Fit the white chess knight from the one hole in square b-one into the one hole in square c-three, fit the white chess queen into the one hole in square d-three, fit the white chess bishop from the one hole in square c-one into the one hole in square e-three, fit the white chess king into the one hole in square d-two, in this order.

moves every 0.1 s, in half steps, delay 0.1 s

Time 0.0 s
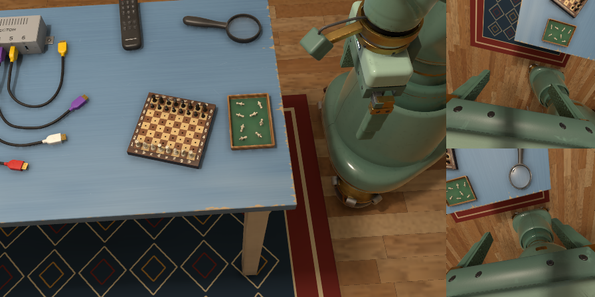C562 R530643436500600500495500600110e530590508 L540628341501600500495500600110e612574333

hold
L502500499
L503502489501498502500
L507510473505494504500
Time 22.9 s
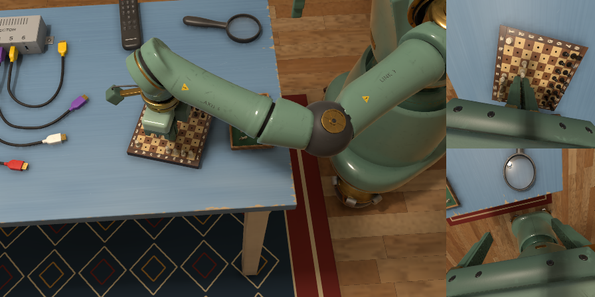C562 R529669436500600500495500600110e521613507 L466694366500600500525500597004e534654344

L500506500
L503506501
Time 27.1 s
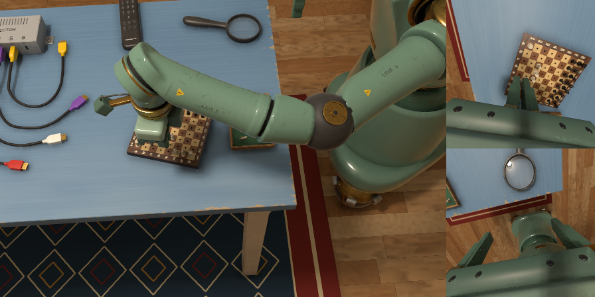C562 R529669436500600500495500600110e521613507 L464686359500600500504500600005e533647345

L494494510500398500500
L494498510501394502500
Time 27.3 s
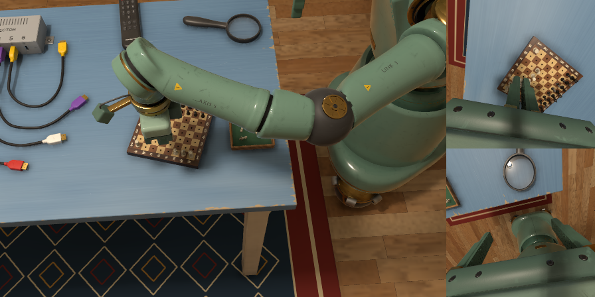C562 R529669436500600500495500600110e521613507 L463685360500600500467500594005e532645346

L495498512501396502500
L496498509500400500500
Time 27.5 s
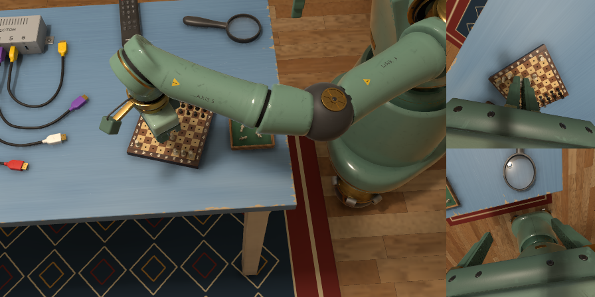C562 R529669436500600500495500600110e521613507 L462685361500600500433500574005e532643347

L496504509500416500500
L497510506500438500500
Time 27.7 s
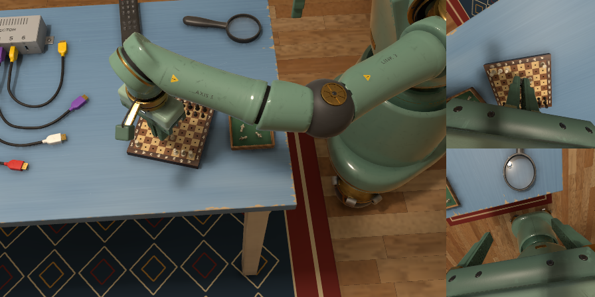C562 R529669436500600500495500600110e521613507 L462685362500600500411500545005e532642348

L499516503501466502500
L501522502
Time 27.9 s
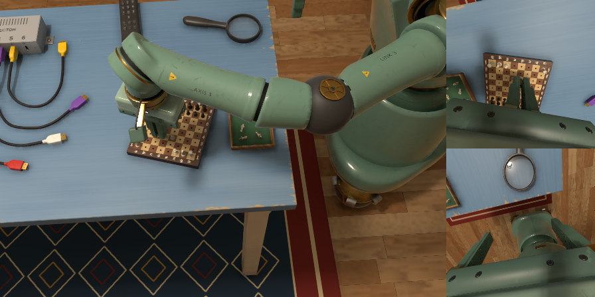C562 R529669436500600500495500600110e521613507 L461687362500600500404500526005e532642347

L502524499500498500500
L502522499
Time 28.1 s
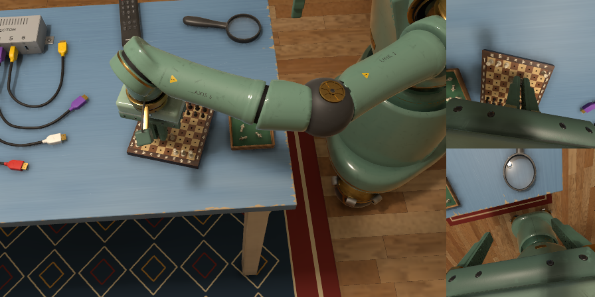C562 R530669436500600500495500600110e521613507 L461690362499600500403499524005e532644347

L501512502
hold
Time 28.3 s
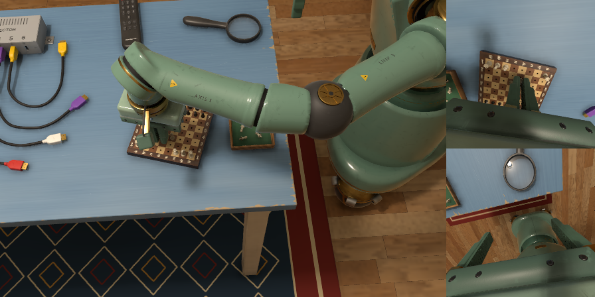C562 R529669436500600500495500600110e521613507 L461692362500600500403500524005e532644347

hold
hold
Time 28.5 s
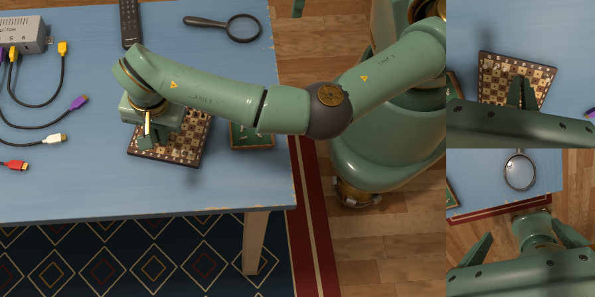C562 R529669436500600500495500600110e521613507 L461692362500600500403500524005e532644347

L502502499
L503506498
L502506499
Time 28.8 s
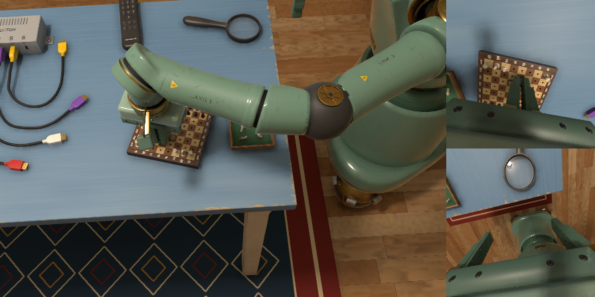C562 R529669436500600500495500600110e521613507 L461693362500600500403500524005e532645346

L502504499
L503506501
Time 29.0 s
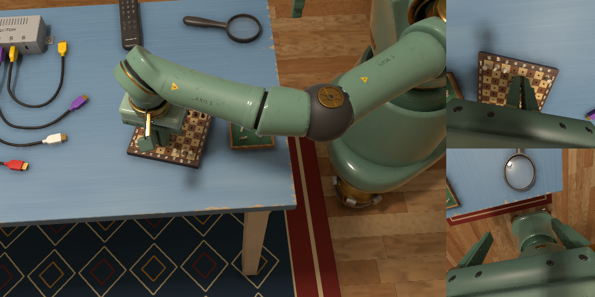C562 R529669436500600500495500600110e521613507 L461694362500600500403500524005e532645346

L503508501
hold
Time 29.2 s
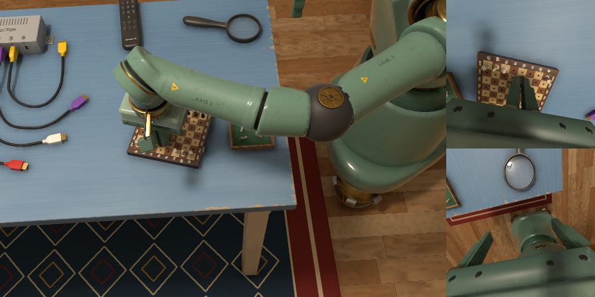C562 R529669436500600500495500600110e521613507 L462695362500600500403500524005e532646346

hold
L500500500500500500511
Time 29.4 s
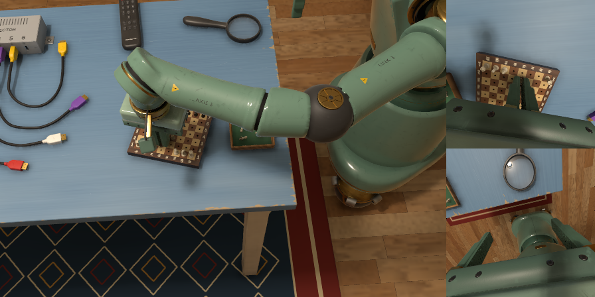C562 R530669436500600500495500600110e521613507 L462695362500600500403500524005e532646346

hold
hold
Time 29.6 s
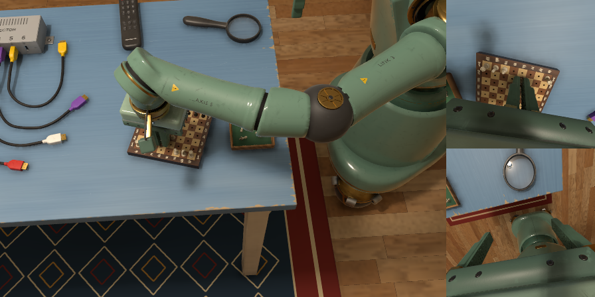C562 R529669436500600500495500600110e521613507 L462695362500600500403500524016e532646346

hold
L503492501
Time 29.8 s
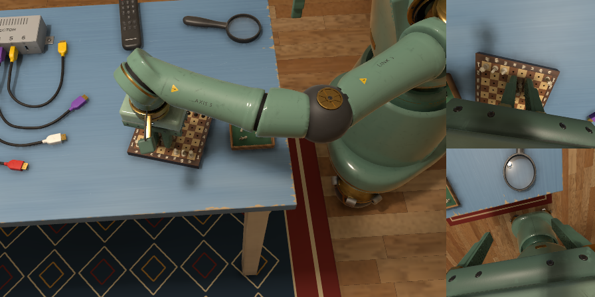C562 R529669436500600500495500600110e521613507 L461695362500600500403500524016e532646346

L503484501
L500476500
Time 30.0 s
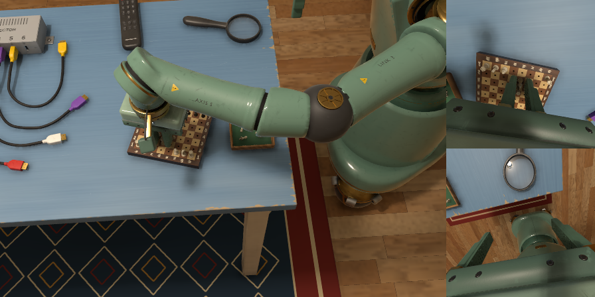C562 R529669436500600500495500600110e521613507 L462694362500600500403500524016e532645346

L500470500
L503462501
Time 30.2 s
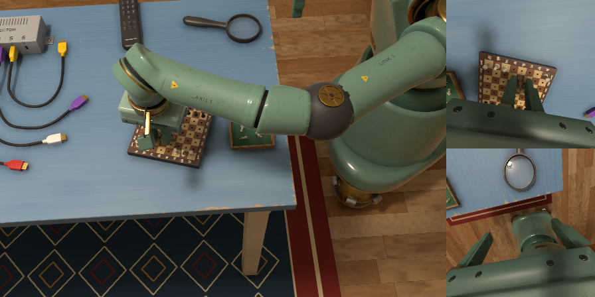C562 R529669436500600500495500600110e521613507 L461690362500600500403500524016e532643347

L504456502
L511448503
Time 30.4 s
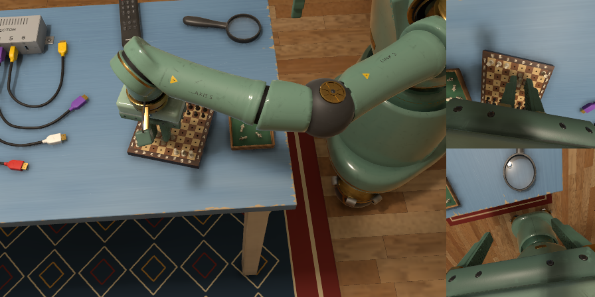C562 R529669436500600500495500600110e521613507 L462686362500600500403500524016e532641347

L521438504
L534434506
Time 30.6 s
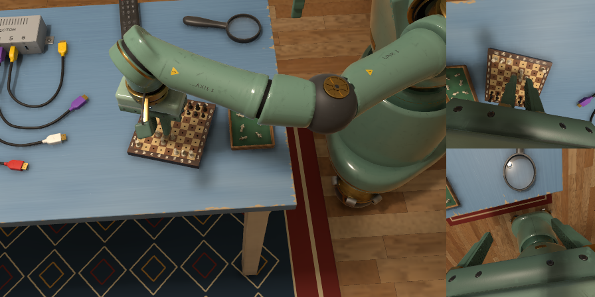C562 R529669436500600500495500600110e521613507 L464679363499600500403499524016e534638346

L544436511
L546444510
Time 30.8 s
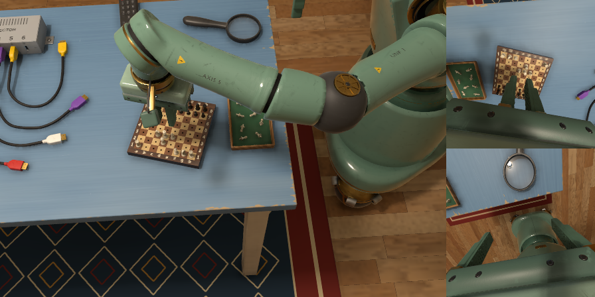C562 R529669436500600500495500600110e521613507 L468672364499600500403499524016e537634344

L537456508
L524472505
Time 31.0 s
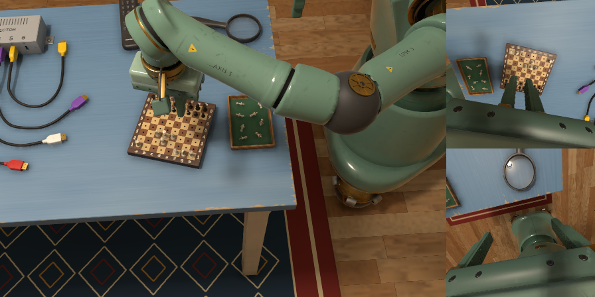C562 R530669436500600500495500600110e521613507 L472667365499600499403499524016e539631342

L511488503
hold
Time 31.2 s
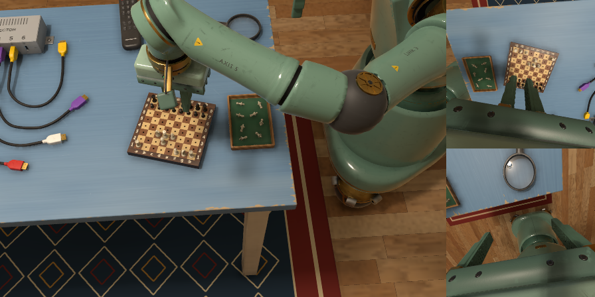C562 R529669436500600500495500600110e521613507 L474666365499600500403499524016e540630341

hold
hold
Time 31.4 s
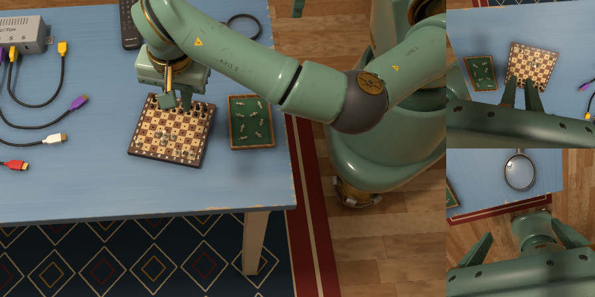C562 R529669436500600500495500600110e521613507 L474666365500600500403500524016e540630341

hold
hold
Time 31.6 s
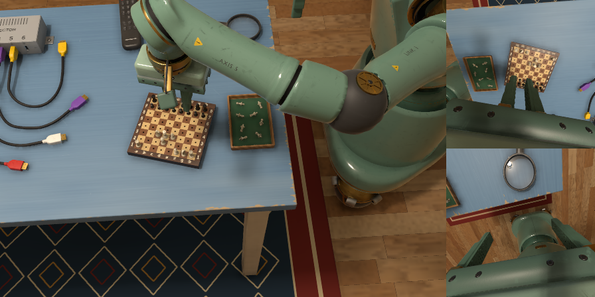C562 R529669436500600500495500600110e521613507 L474666365500600500403500524016e540630341

hold
hold
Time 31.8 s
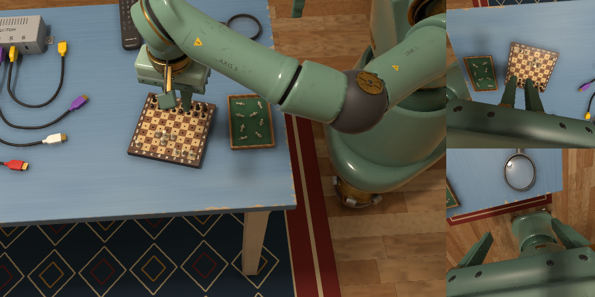C562 R529669436500600500495500600110e521613507 L474666365500600500403500524016e540630341

hold
hold
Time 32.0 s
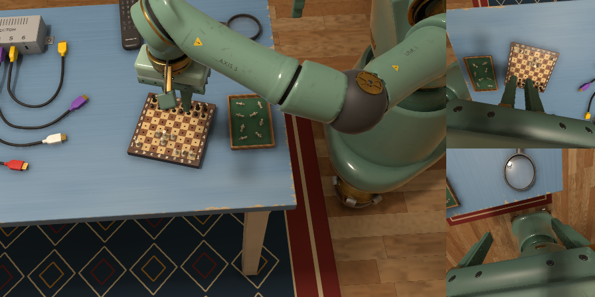C562 R529669436500600500495500600110e521613507 L474666365500600500403500524016e540630341

done
